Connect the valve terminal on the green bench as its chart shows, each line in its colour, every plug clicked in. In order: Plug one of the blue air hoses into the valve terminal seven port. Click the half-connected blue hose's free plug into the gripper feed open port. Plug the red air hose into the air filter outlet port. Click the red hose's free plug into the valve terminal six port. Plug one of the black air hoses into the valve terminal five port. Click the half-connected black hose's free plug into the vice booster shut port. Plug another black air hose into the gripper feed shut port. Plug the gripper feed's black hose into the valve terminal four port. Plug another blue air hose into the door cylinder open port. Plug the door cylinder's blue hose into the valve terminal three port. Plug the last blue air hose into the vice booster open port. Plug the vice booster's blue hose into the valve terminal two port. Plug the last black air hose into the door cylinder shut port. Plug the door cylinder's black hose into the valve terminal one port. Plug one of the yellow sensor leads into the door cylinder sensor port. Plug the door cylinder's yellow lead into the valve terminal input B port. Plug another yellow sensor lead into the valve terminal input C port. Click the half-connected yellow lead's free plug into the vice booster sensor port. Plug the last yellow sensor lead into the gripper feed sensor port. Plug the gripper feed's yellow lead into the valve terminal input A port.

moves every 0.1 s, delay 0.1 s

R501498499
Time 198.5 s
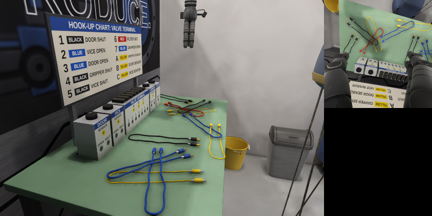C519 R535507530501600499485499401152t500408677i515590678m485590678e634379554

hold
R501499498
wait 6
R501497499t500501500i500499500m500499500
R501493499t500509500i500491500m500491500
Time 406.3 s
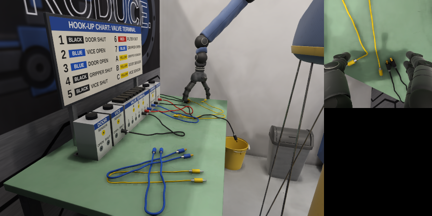C519 R558596575495600499405495470152t500412677i515586678m485587678e636432602

R503489498t500508500i500491500m500492500
R505479496500499500500t500512500i500487500m500489500e508488500
R507477494500493500500t500511500i500488500m500489500e509487500
R508481490500486500500t500508500i500488500m500490500e509491500
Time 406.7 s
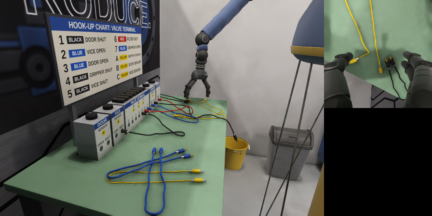C519 R559591574495600499405495469133t500422677i515576678m485578679e637429601

R507484487500481500500t500505500i500488500m500489500
R507488483500477499500t500505500i500488500m500489500
R508491481500474499500t500506500i500488500m500489500
R509494478500472499500t500507500i500488500m500489500
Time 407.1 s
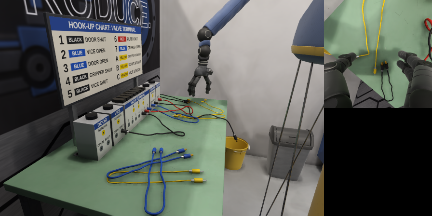C519 R562585569496600498419495442112t500429677i515562678m485565679e640425601

R509496477500470499500t500508500i500488500m500489500
R508497477500469499500t500509500i500488498m500489500
R508498478501469499500t500509499i500488492m500489498
R508499478501469499500t500509500i500488487m500488493
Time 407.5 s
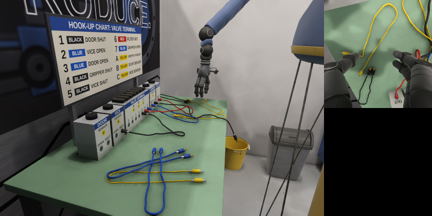C519 R565584560498600496452496413089t500438677i515548677m485552678e640425601

R507499479500470499500t500509500i500488485m500488488
R507498480500470500500t500509500i500489489m500487484
R507498481501469500500t500511493i500489494m500489488
R507499481501469499500t500512488i500491498m500490493
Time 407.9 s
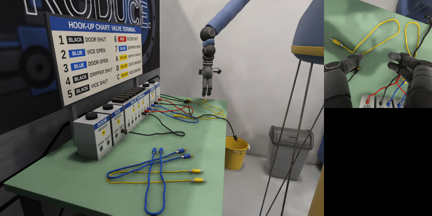C519 R568584551499600496495496400061t500449677i515532661m485535664e638428601

R507499482500469499500t500512484i500495500m500491498
R507499481500469500500t500512488i500497500m500495500
R506498481501470500500t500509493m500496500
R506499481501470500500t500507498
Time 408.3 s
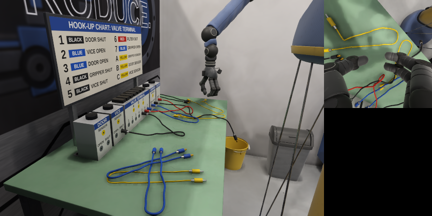C519 R570584545501600497535497406039t500464661i515525660m485526660e636431602

R507499482501469500500t500506500i500499500
R507499482500469500500t500505500
R507499481500470500500t500499499i500498499m500498499
R507499481501470500500t500500498i500496499m500496499
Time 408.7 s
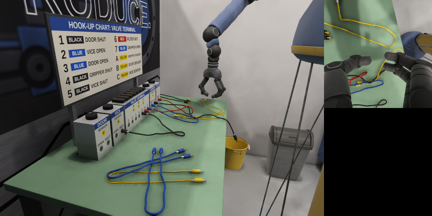C519 R573584536501600498576498435029t500473659i515524660m485524660e634434601

R507499482501469500500t500501500i500499500m500499500
R507499481500469500500t500505499i500498499m500498499
R507499480500469500500t500502501i500502501m500502501
R507499480501470500500
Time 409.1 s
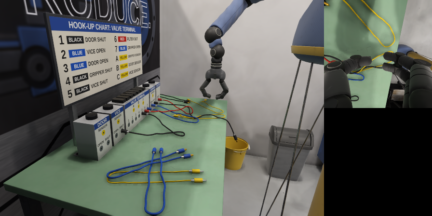C519 R575584529501600499597499475025t500474658i515522659m485522659e632439601

R507499480501469500500
R508500479500469500500
R508500478500469500500
R508500478500470500500
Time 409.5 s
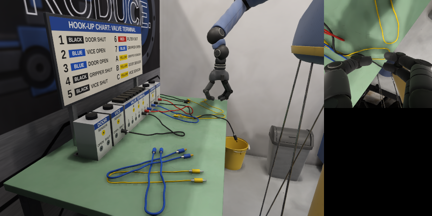C519 R578584521500600500598500521027t500474658i515524660m485524660e629445601

R509502476500470500500
R509504476500471500500
R509506476500472500500
R508507478501474500500e489518496
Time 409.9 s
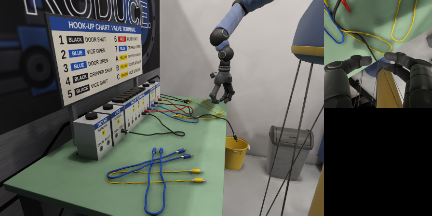C519 R581586513500600500583500556027t500474658i515524660m485524660e626453600

R506510483500480500500
R503512489500486500500
R504514494500491500500
R503513495500494500500
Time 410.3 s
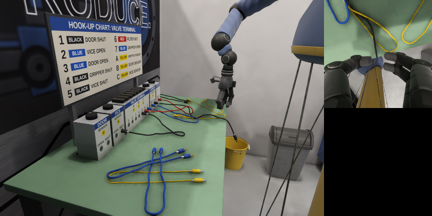C519 R583590506500600500561500579027t500474659i515524660m485524660e622460598

R502511497
R501509498
R501505499
hold
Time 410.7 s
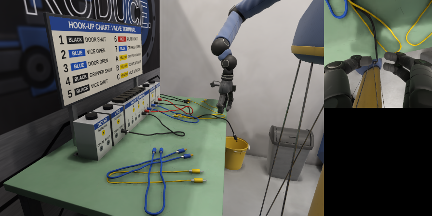C519 R583596505500600500557500582027t500474659i515524660m485524660e621464597

hold
hold
R500505497500493500500
R499512495500487500500
R498517494501488500500
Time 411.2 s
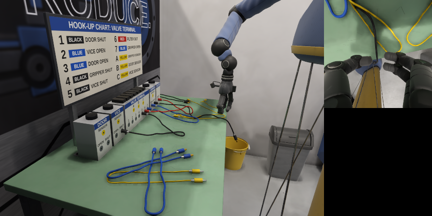C519 R583597505500600500554500584027t500474659i515524660m485524660e621465597

R499519494501491500500
R500517496
R501513498
R502506499
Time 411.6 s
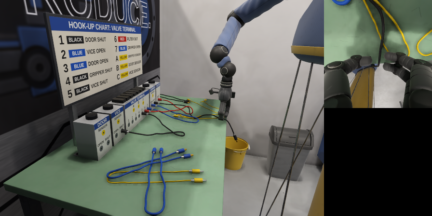C519 R582605503500600500542500591027t500474659i515524660m485524660e619472595

hold
hold
hold
Rt500505500i500495500m500495500
hold
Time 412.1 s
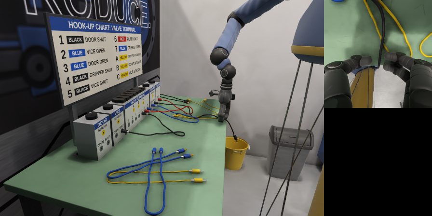C519 R583607503500600500542500591027t500474659i515524660m485524660e619473595

Rt500505500i500495500m500495500
R501499499t500503500i500495500m500495500
Rt500503500i500495500m500495500
Rt500503500i500495500m500495500
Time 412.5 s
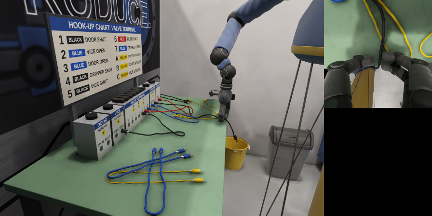C519 R583607503500600500542500591016t500480659i515518660m485518660e619473595

Rt500504500i500495500m500495500
Rt500504500i500495500m500495500
Rt500504500i500495500m500495500
Rt500504500i500495500m500495500
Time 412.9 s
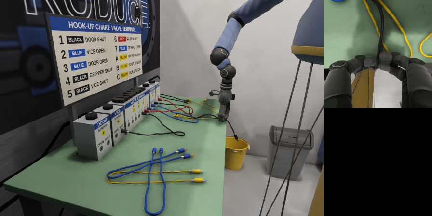C519 R583607503500600500542500591006t500484659i515512660m485513660e619473595

Rt500505500i500494500m500494500
Ri500494499m500494499
Rt500500499i500493499m500493499
Rt500506496i500494497m500495497
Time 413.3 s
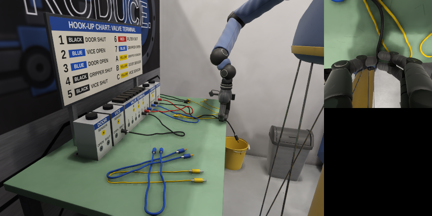C519 R583607503500600500542500591000t500486660i515509662m485509662e619473595

Rt500515490i500488492m500489492
Rt500523485i500483488m500484489
Rt500523484i500482487m500482488
hold
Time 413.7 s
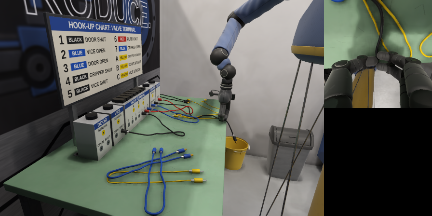C519 R583607503500600500542500591000t500487659i515507661m485506660e619473595

Ri500481488
hold
hold
hold
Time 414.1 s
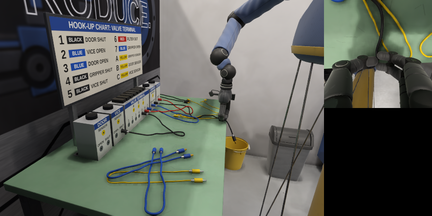C519 R583607503500600500542500591000t500488659i515507660m485504659e619473595

R499491498
R498483498499500499500
R497475497498500496500
R496470497496500492500
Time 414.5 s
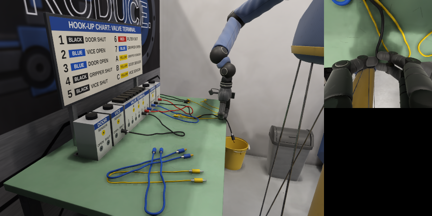C519 R582604503500600500542500591000t500488659i515507660m485504659e619471595

R494467497495500488500
R494466497494500485500
R493466495493502485500
R492467494494505487500
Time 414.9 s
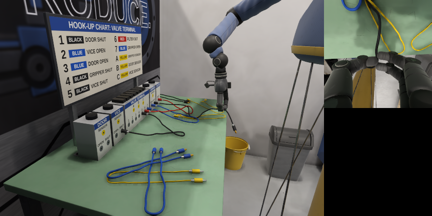C519 R580591502515599493542500591000t500488659i515507660m485504659e616467596

R489469491496511491500
R485471488498518495500
R483475485499524498500
R481479483500529500500
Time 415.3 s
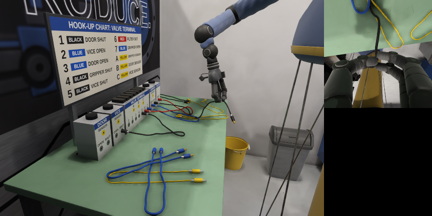C519 R576580499525595484553500585000t500489659i515507661m485504659e614464596

R480484481500531500500
R480488481499532501500
R480492480499532501500
R480496480499532501500t500522484
